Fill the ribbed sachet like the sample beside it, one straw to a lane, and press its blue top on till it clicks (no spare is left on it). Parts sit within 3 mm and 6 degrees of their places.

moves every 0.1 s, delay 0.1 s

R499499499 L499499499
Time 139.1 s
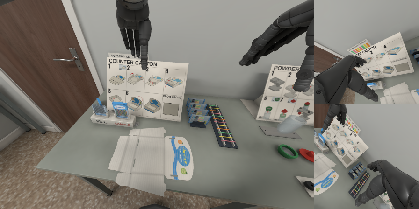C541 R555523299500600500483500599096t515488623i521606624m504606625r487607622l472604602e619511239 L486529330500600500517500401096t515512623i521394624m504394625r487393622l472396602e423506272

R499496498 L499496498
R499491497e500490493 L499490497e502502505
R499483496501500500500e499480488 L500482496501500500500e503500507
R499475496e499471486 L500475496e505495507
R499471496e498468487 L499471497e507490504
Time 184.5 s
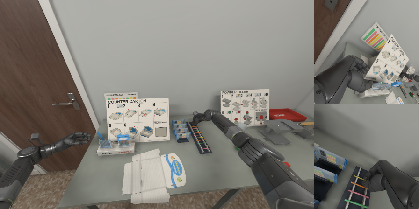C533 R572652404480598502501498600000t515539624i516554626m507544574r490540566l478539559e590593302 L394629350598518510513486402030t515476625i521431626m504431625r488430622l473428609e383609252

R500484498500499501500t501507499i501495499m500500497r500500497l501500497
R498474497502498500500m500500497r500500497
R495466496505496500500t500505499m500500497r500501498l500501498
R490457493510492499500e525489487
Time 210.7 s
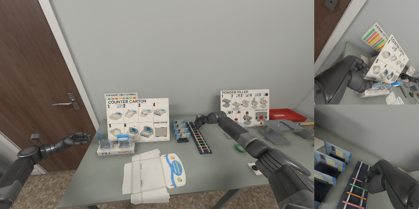C533 R573648393480598502500498600002t515534625i516559626m506544574r490540566l479539560e601596292 L394629350598518510513486402030t515476625i521431626m504431625r488430622l473428609e383609252

hold
hold
R499499499
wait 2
R499503497
R499507497
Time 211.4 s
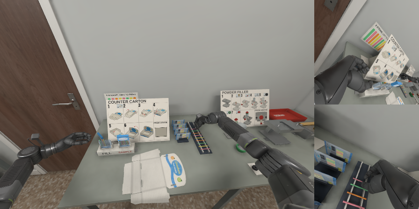C533 R573648393480598502500498600002t515534625i516559626m506544574r490540566l479539560e601596292 L394629350598518510513486402030t515476625i521431626m504431625r488430622l473428609e383609252

R500508497
R500506498
R500503499
R500501499
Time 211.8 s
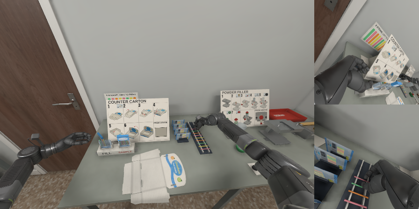C533 R573651393480598502500498600001t515535625i516559626m506544574r490540566l479539560e601597292 L394629350598518510513486402030t515476625i521431626m504431625r488430622l473428609e383609252

hold
Rt500503500i501495500
Rt500506500i501493500
Ri501492499
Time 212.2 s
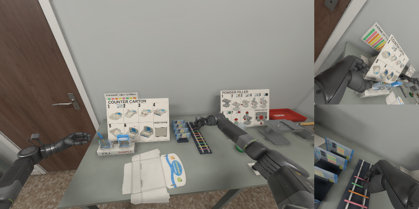C533 R573652393480598502500498600000t515536625i516558626m506544574r490540566l479539560e600597292 L394630350598518510513486402030t515476625i521431626m504431625r488430622l473428609e383609252

Rt500504500i500495499
Rt501505498i501493498m500500499r500500499l500500499
Ri501494498m500500497r500500497l500500498
R500498499l500500497
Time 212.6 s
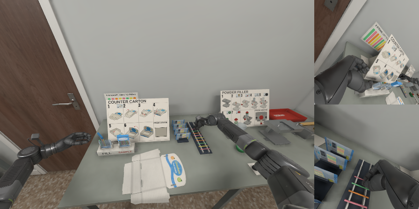C533 R573652393480598502500498600000t515539625i516553626m506544573r491540565l479539559e600597292 L394630350598518510513486402030t515476625i521431626m504431625r488430622l473428609e383609252

R500492499t500504498m500500497r500500497
R500484499501499500500e506492500
R498473498503498500500m500500498r499501498l500501498
R495466496505496500500
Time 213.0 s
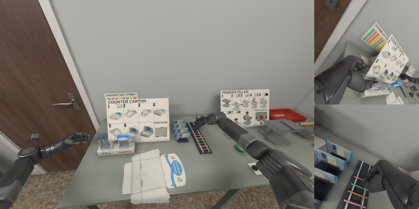C533 R573648393480598502499498600000t515539624i517553626m506544570r491540562l478539556e601596291 L394629350598518510513486402030t515476625i521431626m504431625r488430622l473428609e383609252

R489457493510493499500
R483451490514490498500
R474450486516488496500
R467453484516487495500
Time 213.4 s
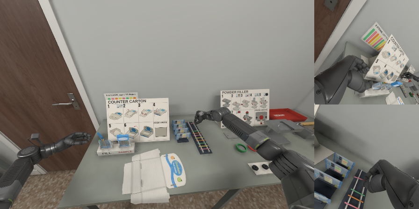C533 R568632391481597514490484598000t515539624i517553626m506544569r490541561l478540555e607592288 L394629350598518510513486402030t515476625i521431626m504431625r488430622l473428609e383609252

R460458482516488494500
R456462481516488494500
R451467479516489493500
R449472479515489492500
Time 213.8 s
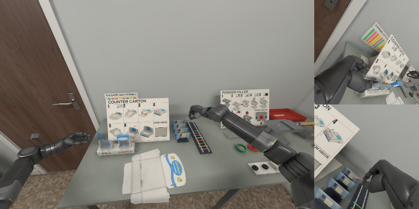C533 R553616385486594532472465590000t515539624i517553626m506544569r490541561l478540555e611589284 L394629350598518510513486402030t515476625i521431626m504431625r488430622l473428609e383609252

R445476478515490491500
R445479478514490491500e485509512
R443482478513490491500
R444485479513490491500
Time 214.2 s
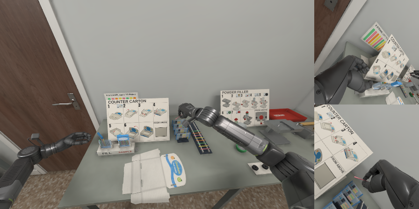C533 R533607378492587548456454577000t515539624i517553626m506544569r490541561l478540555e608593287 L394629350598518510513486402030t515476625i521431626m504431625r488430622l473428609e383609252

R443487479513490490500
R442489479512490490500
R442491479512491490500
R442494479512491491500e463511519
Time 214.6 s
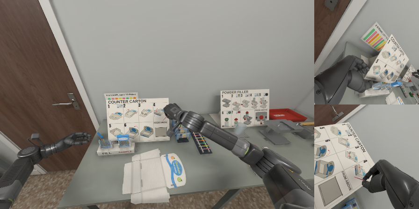C533 R511603371496579561440449562000t515539624i517553626m506544569r490541561l478540555e598598294 L394629350598518510513486402030t515476625i521431626m504431625r488430622l473428609e383609252

R442496479512491491500
R442497479512490491500
R442499479512490490500
R443501480512491490500
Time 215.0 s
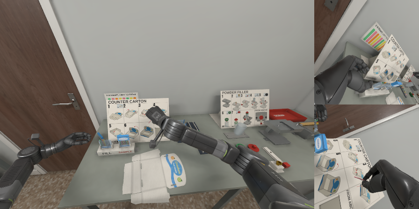C533 R488601364497569572427449546000t515539624i517553626m506544569r490541561l478540555e583602301 L394630350598518510513486402030t515476625i521431626m504431625r488430622l473428609e383609252

R443503480512491490500e455505512
R443504480512491490500e455502511
R443506481512491489500e455501509
R443507481513491489500e454501506
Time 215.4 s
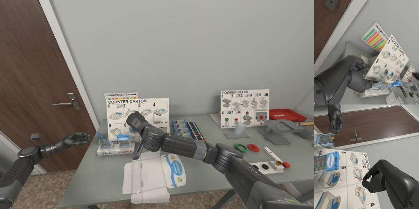C533 R466602357497558582416454529000t515539624i517553626m506544569r490541561l478540555e566605305 L394630350598518510513486402030t515476625i521431626m504431625r488430622l473428609e384609252

R443509481513491489500e453500503
R444511481514492488500e454499501
R446513482514492488500e454497499
R447514483515492487500
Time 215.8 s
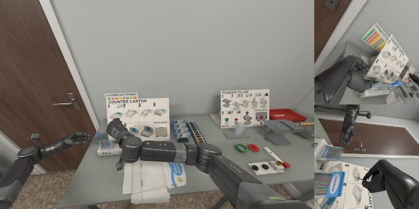C533 R447605352496545589408463515000t515539624i517553626m506544569r490541561l478540555e548605307 L394629350598518510513486402030t515476625i521431626m504431625r488430622l473428609e384609252

R452515485515494486500
R456516487515495486500e458489496
R464516490513497487500e463488496
R470515494510498490500
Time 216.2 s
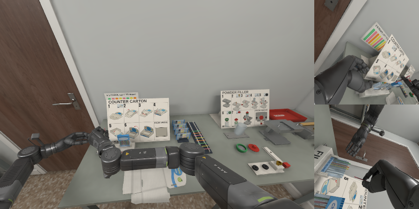C533 R425611346495526597402482500000t515539624i517553626m506544569r490541561l478540555e532603306 L394630350598518510513486402030t515476625i521431626m504431625r488430622l473428609e384609252

R479512498505499494500
R487509501502499497500
R495505502
R499503501
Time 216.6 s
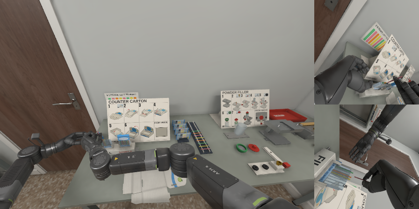C533 R417616346496519598401490498000t515539624i517553626m506544569r490541561l478540555e522601303 L394629350598518510513486402030t515476625i521431626m504431625r488430622l473428609e384609252

hold
hold
R501498499
Rt501505499i500496499m500500499
R501498499
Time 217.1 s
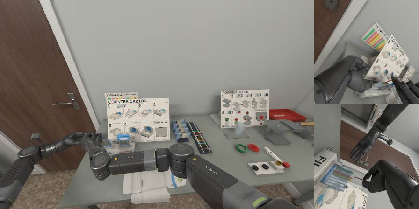C533 R417616346496519598401490497000t515539624i517553626m506544569r490541561l478540555e521601303 L394629350598518510513486402030t515476625i521431626m504431625r488430622l473428609e384609252

hold
hold
R502498499
hold
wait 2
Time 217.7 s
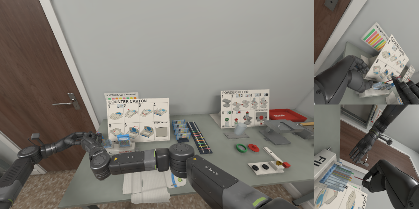C533 R417616346495519598401490497000t515539624i516553626m507544568r490541561l478540555e521601303 L394629350598518510513486402030t515476625i521431626m504431625r488430622l473428609e384609252

R502500499499500501500
R502502499498500501500
R502504499498500501500
R501505499
R501506500
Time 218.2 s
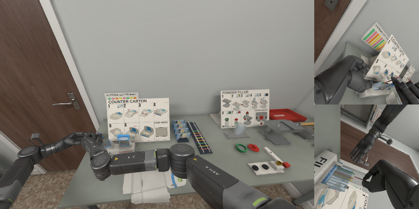C533 R417617346495521598401489498000t515539624i516553626m507544568r490541561l478540555e522601303 L394629350598518510513486402030t515476625i521431626m504431625r488430622l473428609e384609252

R501507499
R501508499
R501509498
R501510499
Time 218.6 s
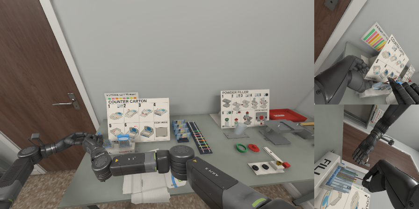C533 R417620346495521598401489498000t515539624i516553626m507544568r490541561l478540555e522603302 L394629350598518510513486402030t515476625i521431626m504431625r488430622l473428609e384609252

R501509499
R501506500
R501503499
hold
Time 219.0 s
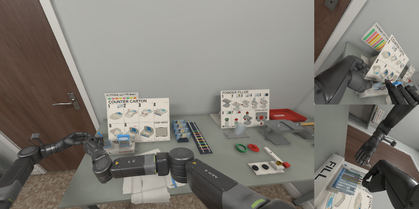C533 R417624346495521598401489498000t515539624i516553626m507544568r490541561l478540555e521605301 L394629350598518510513486402030t515476625i521431626m504431625r488430622l473428609e384609252

R502500499
hold
hold
hold
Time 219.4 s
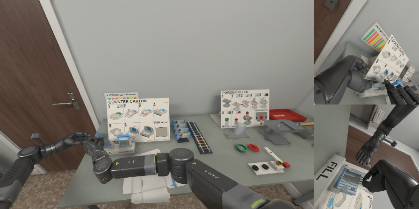C533 R417625346495521598401489498000t515539624i516553626m507544568r490541561l478540555e522605300 L394629350598518510513486402030t515476625i521431626m504431625r488430622l473428609e384609252

Rt501504499i501497499
Rt500501500i500499500
Rt500499500i500501500
Rt500499500
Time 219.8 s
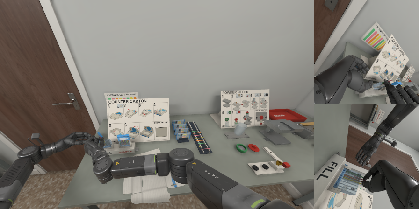C533 R417625346495521598401489498000t515538625i516553626m507544568r490541561l478540555e522605300 L394629350598518510513486402030t515476625i521431626m504431625r488430622l473428609e384609252

Rt500498500i500502500
Rt500497500i499502500
Rt500496500i499506500m500500501r500500501l500500501
Rt500498500i499505500m500500502r500500502l500500502
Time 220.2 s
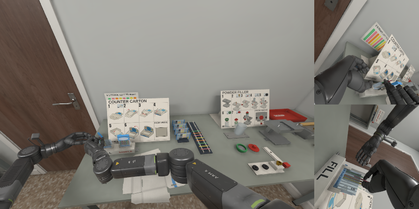C533 R417625346495521598401489498000t515536625i516555626m507544568r490541561l478540555e522605300 L394629350598518510513486402030t515476625i521431626m504431625r488430622l473428609e384609252

Ri500503500m500499504r500499503
Rt500501500r500499503l500500502
R501498498m500500502r500500502
R503495495499500501500m500500502r500500502l501500501
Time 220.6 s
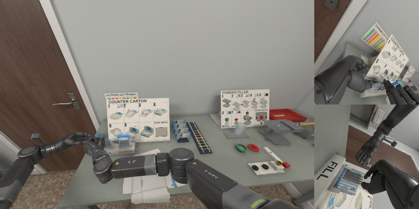C533 R417625346495521598401489498002t515534625i516559626m507543572r490540564l478540557e522605300 L394629350598518510513486402030t515476625i521431626m504431625r488430622l473428609e384609252

R507490492498500502500m500501502l501500501
R513485492493501507500e512500505
R518481495489502512500l500499501e517501506
R526478500486504514500e522499509
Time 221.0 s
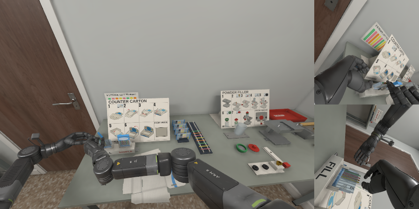C533 R419623344495523597401487498002t515535625i516560626m507544574r490540566l478540558e524605301 L394629350598518510513486402030t515476625i521431626m504431625r488430622l473428609e384609252

R532478502486506514500e526499510
R539476505486508514500e530499509
R545477508485509513500
R551478511486509512500
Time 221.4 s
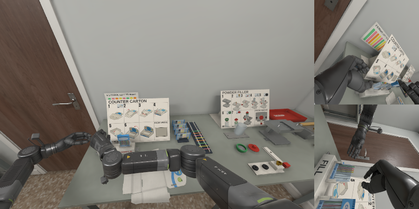C533 R430615344495541591406468509002t515535625i516560626m507544574r490540566l478539559e534605305 L394630350598518510513486402030t515476625i521431626m504431625r488430622l473428609e384609252

R555481513486510512500
R558484514487511512500e541504501
R558487514487511511500e541502500
R558490515488510511500e543501498
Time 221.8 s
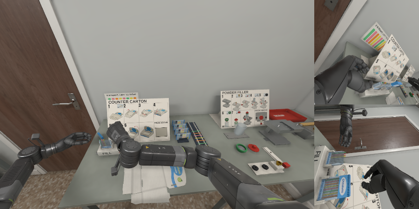C533 R450608349498557582414456528002t515535625i516560626m507544574r490540566l478539559e549607306 L394630350598518510513486402030t515476625i521431626m504431625r488430622l473428609e384609252

R558492516488510511500e544500494
R559496516489510510500e544500492
R560498516489510510500e544498490
R560501516489510510500e545498487
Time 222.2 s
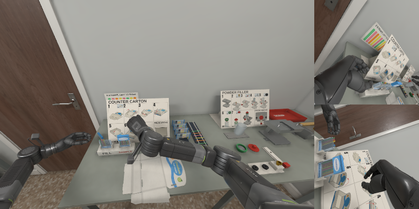C533 R472606354499569572426450546002t515535625i516560626m507544574r490540566l478539559e567607304 L394630350598518510513486402030t515476625i521431626m504431625r488430622l473428609e384609252

R559501517488510510500e544495485
R559504517488510509500e543493483
R558506517488510509500e542492482
R559509518489510510500e542490481
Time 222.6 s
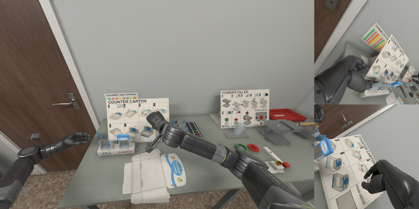C533 R494607360497579561440450562002t515535625i516560626m507544574r490540566l478539559e584605298 L394630350598518510513486402030t515476625i521431626m504431625r488430622l473428609e383609252

R558510518488509510500e540488480
R558512519488509509500e536487480
R557512519488509509500e532485480
R557516519487510509500e529485481
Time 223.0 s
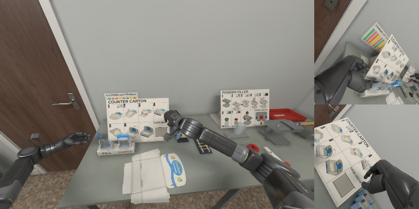C533 R516611367493587549454454576002t515535625i516560626m507544574r490540566l478539559e599601291 L394629350598518510513486402030t515476625i521431626m504431625r488430622l473428609e383609252

R556517519487510509500
R555519519486510509500
R554520520486510508500
R553522520485510508500
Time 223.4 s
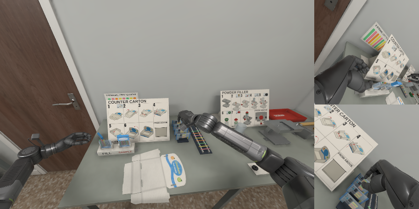C533 R537619374488593534470464588002t515535625i516560626m507544574r490540566l478539559e609596284 L394630350598518510513486402030t515476625i521431626m504431625r488430622l473428609e383609252

R552525520485511507500
R549526520484512506500
R546528519484512505500
R540529518485511503500
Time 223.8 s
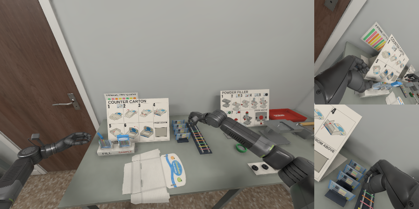C533 R557629381482597517487481597002t515535625i516560626m507544574r490540566l478539559e611593283 L394630350598518510513486402030t515476625i521431626m504431625r488430622l473428609e383609252

R535531515487510502500
R527529512492507500500
R520528508
R512522505
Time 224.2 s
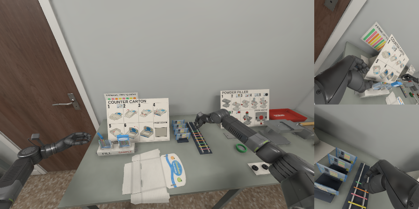C533 R571641386479598502500498600002t515535625i516560626m507544574r490540566l478539559e607594287 L394630350598518510513486402030t515476625i521431626m504431625r488430622l473428609e383609252

R507516502
R503508500
R500504500
hold
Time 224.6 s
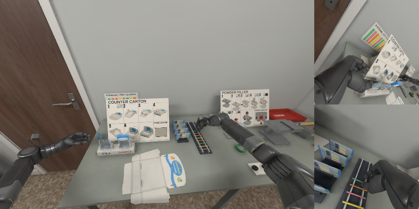C533 R574648388480598502501498600002t515535625i516560626m507544574r490540566l478539559e605596287 L393630350598518510513486402030t515476625i521431626m504431625r488430622l473428609e383609252

hold
hold
hold
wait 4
R500503498
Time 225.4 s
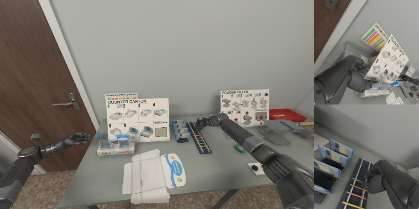C533 R574648388480598502500498600002t515535625i516560626m507544574r490540566l478539559e605597287 L394630350598518510513486402030t515476625i521431626m504431625r488430622l473428609e383609252

R500507497
R500509497
R500506498
R500503499
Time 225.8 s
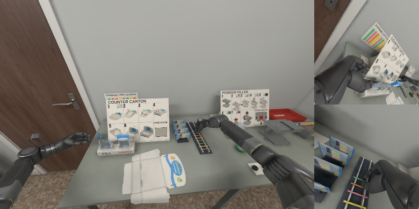C533 R574651388480598502500498600002t515535625i516560626m507544574r490540566l478539559e605597287 L394630350598518510513486402030t515476625i521431626m504431625r488430622l473428609e383609252

R500501499
hold
Rt500504500i500495500
Rt500506500i500493500
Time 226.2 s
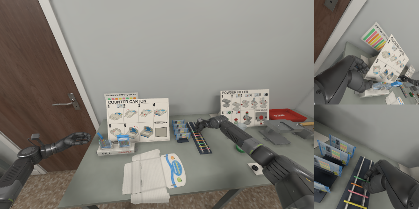C533 R574652388480598502500498600001t515535625i516559626m507544574r490540566l478539559e604598287 L394630350598518510513486402030t515476625i521431626m504431625r488430622l473428609e383609252

Rt500506500i501492499
Ri501495499
Rt501505498i501493498m500500498r500500499l501500499
Rm500500497r500500497l501500498
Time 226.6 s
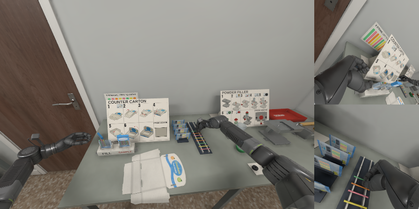C533 R574652388480598502500498600000t515539625i516554626m507544574r490540566l478539559e604598287 L394630350598518510513486402030t515476625i521431626m504431625r488430622l473428609e383609252

R500498499t501507498i501492498m500500497l501500497
R500492499i501493498m500500497r500500497
R499485498500499500500
R498475497503497500500m500500498r500501498l500501499e510489498
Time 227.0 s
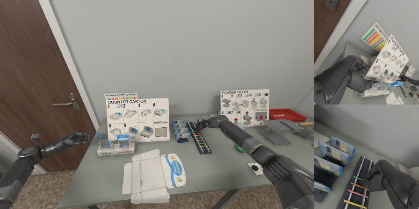C533 R574651387480598502500498600000t515539625i516552626m507544571r490540563l479539556e605598287 L394630350598518510513486402030t515476625i521431626m504431625r488430622l473428609e383609252

R494467495505494500500
R490459491509491499500
R483454487512488499500
R476453483515487497500
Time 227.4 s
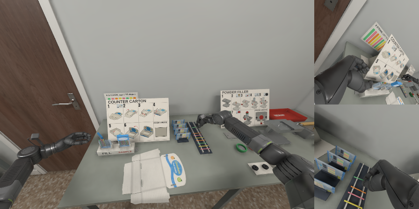C533 R572640386480598506494492600000t515539625i516552626m507544569r490541561l479540555e609593285 L394629350598518510513486402030t515476625i521431626m504431625r488430622l473428609e383609252

R469454480515486496500
R462458476515486495500
R458462475514487494500
R455467475514487494500
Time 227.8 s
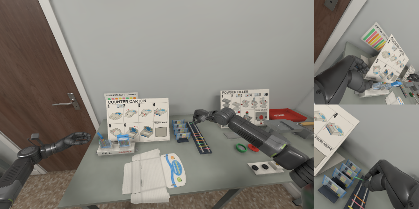C533 R561623380483596522475474593000t515539625i516552626m507544569r490541561l479540555e615589279 L393629350598518510513486402030t515476625i521431626m504431625r488430622l473428609e383609252

R452471474513487493500
R450476474513488493500
R448479474512489492500
R447482474512489492500i501495499
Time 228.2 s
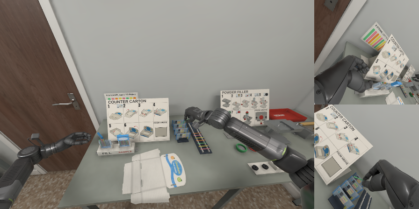C533 R541610370488591539456460580000t515539625i516552626m507544569r490541561l479540555e615589279 L394629350598518510513486402030t515476625i521431626m504431625r488430622l473428609e383609252

R446484475512489492500
R445487476513489492500
R445489477513489491500e472515522
R445492478513489491500
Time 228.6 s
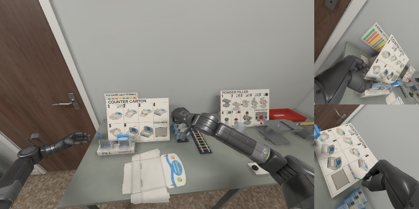C533 R523605363491586550442455568000t515539625i517552626m507544569r490541561l479540555e608595286 L394629350598518510513486402030t515476625i521431626m504431625r488430622l473428609e383609252

R444493478513489491500
R443496479513489491500
R443498480513490491500
R443500482513490491500
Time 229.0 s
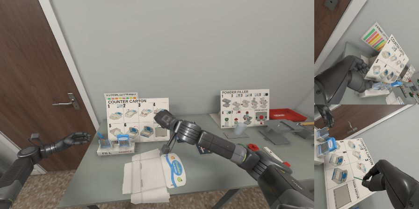C533 R498602355493576564426453548000t515539625i517552626m507544569r490541561l479540555e594601294 L394629350598518510513486402030t515476625i521431626m504431625r488430622l473428609e383609252

R444501483514491491500e454511517
R443503484515491490500e453508515
R443505484515491490500e452507513
R443507486515491490500e451507509
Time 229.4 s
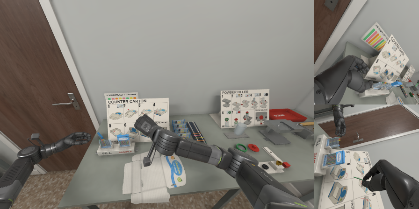C533 R476603349494564577415456531000t515539625i517552626m507544569r490541561l479540555e577606301 L394630350598518510513486402030t515476625i521431626m504431625r488430622l473428609e383609252

R443508487515492489500e452505508
R445509489516492489500e453502506
R446511490516493489500e454500504
R448512493516493488500
